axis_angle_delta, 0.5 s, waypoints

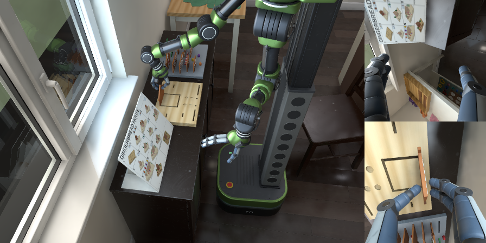R 603 -100 935, 12 -1 -99, 99 -3 12, 15, tips 0 -17 145, 12 15 147, -12 15 147. L 250 449 1099, 68 10 -73, -74 8 -67, 126, tips 0 75 145, 12 -74 147, -12 -74 147. Base. Camera 259 1189 2161, 11 -64 -76, -99 -11 -5

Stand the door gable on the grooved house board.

right position: 0.0 0.0 1.9; rotation: 0.13 -0.98 -0.14 7.7; gripper: 1.5; thumb: 0.0 0.1 0.0; index: 0.0 0.0 0.0; middle: 0.0 0.0 0.0
left position: 0.0 0.0 0.0; rotation: -0.99 0.12 0.02 0.1
base: 0.0 0.0 0.0
